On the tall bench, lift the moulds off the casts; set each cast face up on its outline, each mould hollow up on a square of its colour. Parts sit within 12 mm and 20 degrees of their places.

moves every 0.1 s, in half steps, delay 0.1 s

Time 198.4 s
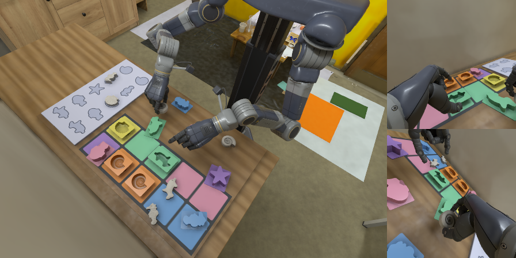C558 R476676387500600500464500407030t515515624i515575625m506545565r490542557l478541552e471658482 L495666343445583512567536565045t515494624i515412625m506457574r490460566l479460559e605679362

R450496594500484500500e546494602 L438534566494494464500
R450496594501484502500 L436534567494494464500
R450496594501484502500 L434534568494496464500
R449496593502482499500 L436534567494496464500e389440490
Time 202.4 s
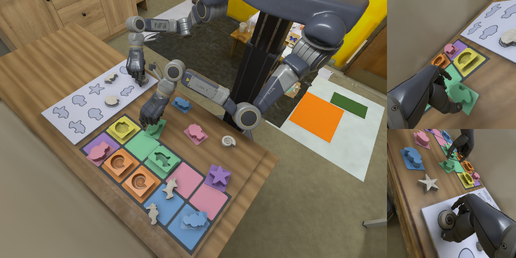C558 R450690436500600500496500400043t515507624i515586625m506544573r490540564l478541557e502666508 L470683370500600501573499569045t515494624i515412625m506457574r490460566l479460559e560656359

Rr500500502 L503538500
Rl501499501 L503534500
L503522500t500496500i500504500
L503512500500500500500t500488500i500512500
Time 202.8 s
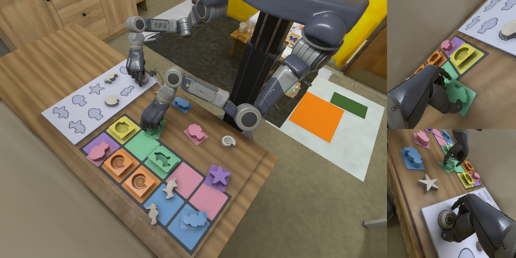C558 R450690436500600500496500400043t515507624i515586625m506544574r490540566l478540559e502666508 L470691369500600500573500569045t515494624i515412625m506457574r490460566l479460559e562659360

Rl500499501 L503504500t500488500i500512500
L503500500t500489500i500510500
Lt500499500i500502500
Lt501493499i501508499m500500498r500500497l500500498
Lt501488498i502513498m500500497
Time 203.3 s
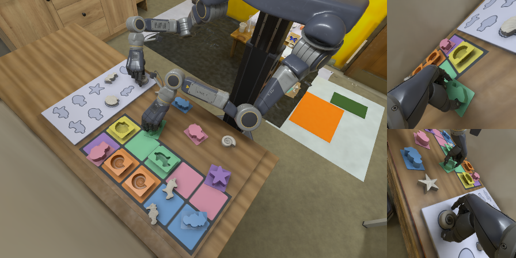C558 R450690436500600500496500400043t515507624i515586625m506544574r490540566l478539560e502666508 L470692370500600500573500569033t515487625i515421626m506457573r490460565l479460559e562659361

Li501513498m500500497r500500497l501500497
Lt500484498i501515498m500500497r500500497
Re499504493 L503496500m500500497r500500497l501499498
R503490500 L503490500m500500497r500500497l500500498
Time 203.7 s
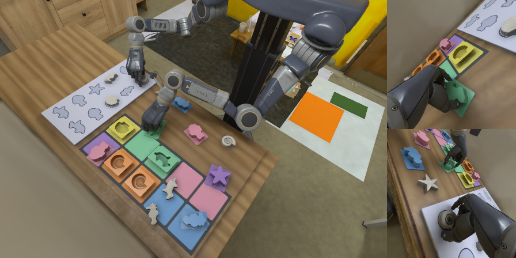C558 R450690436500600500496500400043t515507624i515586625m506544574r490540566l478539560e502666507 L470692370500600500573500569032t515486624i515422625m506457569r490460561l479460556e562659361

R503480500e491506489 L503480500m500500497r500500497l500500498
R503466500e485506484 L503464500
R503454497499500498500e479504481 L503450500t501485498m500500497r500499497l500499498
R502448490495502491500e468498480 L503444497508496504500
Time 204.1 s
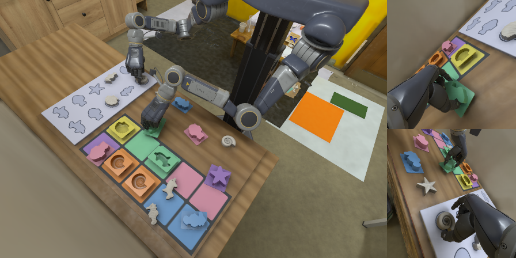C558 R450683435500600499496500400043t515507624i515586625m506544574r490540566l478539560e500667504 L470685369500600500573500569032t515486624i515422625m506457566r490460558l479460553e560657360

R502448480492504483500t500496500i500505500e459490484 L502446493516492507500
R502452468488506476500t500491500i500509500 L501450486524488511500m500499498r500499499l500499499
R502456455483506470500 L502454483530486515500
R502460445482506468500 L501460482533484515500
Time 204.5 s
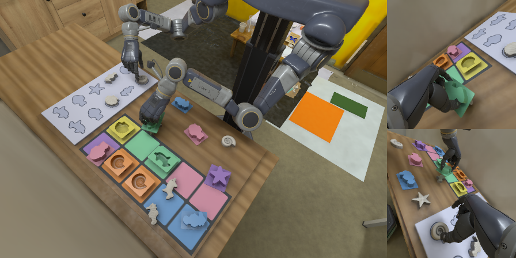C558 R450673428517598490491492401054t515500624i515594625m506544574r490540566l478539560e491665501 L470674368491598516567494574032t515486624i515422625m506456563r490459557l478458552e561656358

R504462438482506468500 L501466479531484513500t502485498m500499499r499499499l500500499
R504464435484508467500 L502466480530486515500
R504466435484508467500 L502468480531484516500e512504490
R506466434482508468500 L499468480533484515500
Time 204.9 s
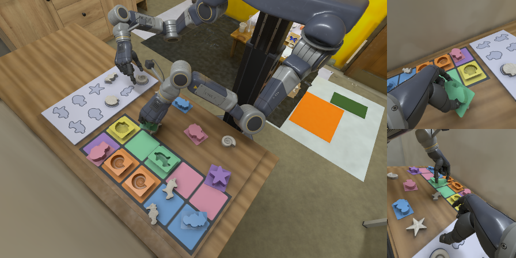C558 R451665413540589477483483403056t515498624i515595625m506544574r490540566l478539560e483664494 L469667364478590537559482579033t516486624i515422625m506455562r490458556l478458551e563657356

R506466434479508468500 L499468480533484515500
R506468434481506467500e481500467 L502468480531486516500
R504468435482506468500e482498468 L502468480531486516500
R504468435482508468500e485504466 L501468482531484513500
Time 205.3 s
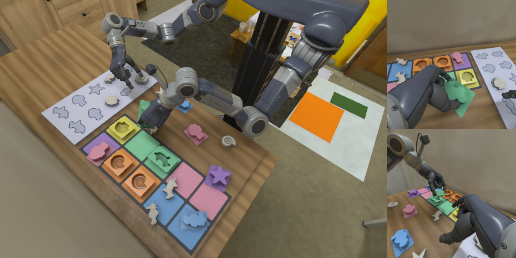C558 R452657398559572464473475407056t515498624i515595625m506544574r490540566l478539560e479664487 L467659360463576554553469579033t516486624i515422625m506455562r490458556l478458551e565658355

R506468434482508468500 L502468483531484513500
R507466432482508468500 L502468483531484516500
R507466432482508468500 L501470482531484516500
R506468434482508468500 L501470482533486515500
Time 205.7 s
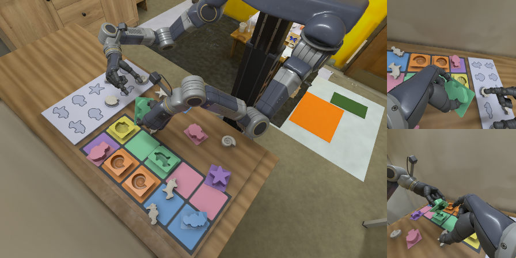C558 R453649383572550452461471412056t515498624i515595625m506544574r490540566l478539560e477666478 L466652357448556565547456576033t516486624i515422625m506455562r490458556l478458551e567661356

R507470435482508468500 L502470483533486515500
R508470434482508468500 L502470483530484515500
R508470434482508468500 L500470484530484515500
R508472440482508468500e508510465 L500470484531484516500
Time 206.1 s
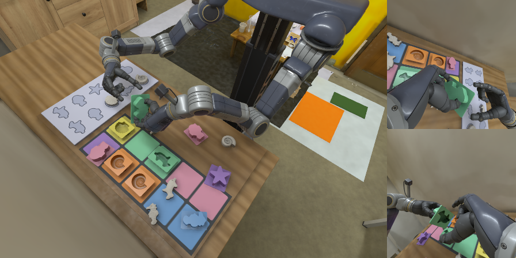C558 R454642368578525443450471419056t515498624i515595625m506544574r490540566l478539560e478668469 L465645353436534569544444570033t516486624i515422625m506455562r490458556l478458551e568663358

R507476448484508467500e512512470 L501470486533484515500
R507482461486506473500e513512474 L500474487533486515500
R507488474488506479500 L500478490530486515500
R504494489493504488500 L502484493526486513500
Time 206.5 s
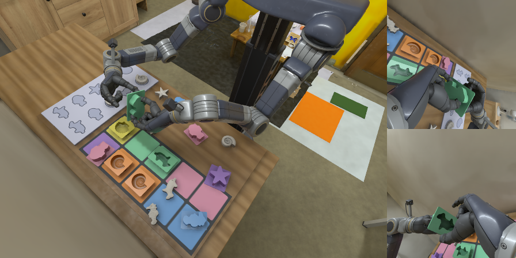C558 R455637359578502438440474424056t515498624i515595625m506544574r490540566l478539560e480671464 L464638350426510566544433560033t516486624i515422625m506455562r490458556l478458551e569665360

R503498497 L505488496520490509500
R503498500 L503492497511494507500
hold
L503500500500500500500
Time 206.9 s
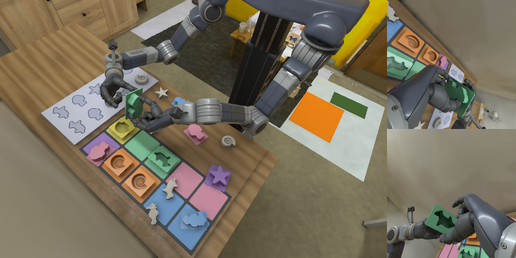C558 R455637358578499437439474425056t515498624i515595625m506544574r490540566l478539560e481671464 L464636349422500563544430555033t516486624i515422625m506455562r490458556l478458551e570667362

hold
R506498501 L503498500
R512498496495500504500
R520498489494500505500
R528498480495498504500
